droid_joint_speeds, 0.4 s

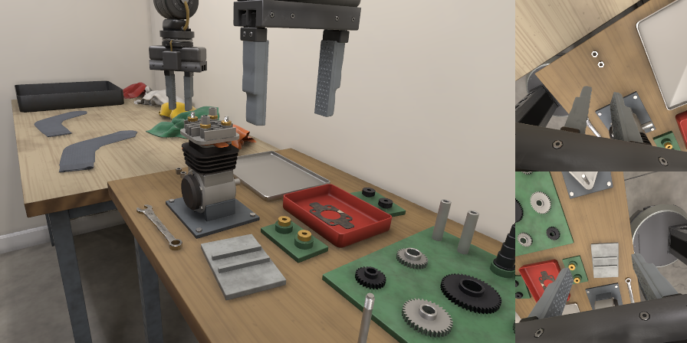R joints 127 43 -118 124 -74 21 74, 444 -298 266, 0 0 -100, -100 -6 0, 76. L joints 112 24 -119 113 -64 11 47, 485 183 176, 0 0 -100, 77 -64 0, 26. Torso joints 767. Base. Camera 235 -590 339, 47 80 -37, 87 -49 3

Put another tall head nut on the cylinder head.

[0.00, 0.00, 0.00, 0.00, 0.00, 0.00, 0.00, 0.31, -0.36, 0.01, 0.03, -0.11, -0.01, -0.31, 1.51, 0.77, 0.000, 0.000, 0.000, 0.000]
